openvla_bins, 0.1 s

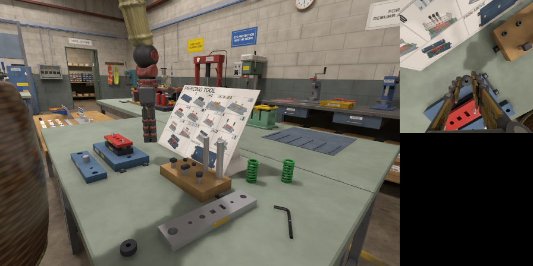R -182 10 745, -1 96 27, 15 27 -95, 25. Base. Camera 1178, 2 -96 -26

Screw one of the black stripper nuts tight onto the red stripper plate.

109 117 132 128 113 125 30 128 128 128
